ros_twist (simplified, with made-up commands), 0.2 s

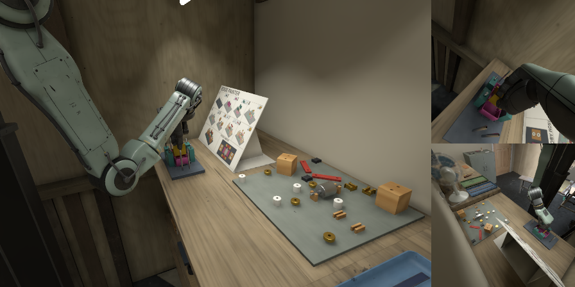R 296 419 926, -2 3 -100, -33 94 3, 0, tips 20 45 149, 31 64 150, 8 62 150, -13 51 67. Base. Camera 383 -501 1277, 6 93 -37, 99 -9 -7

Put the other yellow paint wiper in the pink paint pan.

twist: {linear: {x: -0.001, y: 0.005, z: -0.010}, angular: {x: 0.11, y: 0.16, z: 0.27}}
gripper: {position: 0.000}
thumb: {thumb_x: 0.000, thumb_y: 0.000, thumb_z: 0.000}
index: {index_x: 0.000, index_y: 0.000, index_z: 0.000}
middle: {middle_x: 0.000, middle_y: 0.000, middle_z: 0.000}
ring: {ring_x: 0.000, ring_y: 0.000, ring_z: 0.000}
cmd_vel: {linear: {x: 0.000, y: 0.000}, angular: {z: 0.00}}
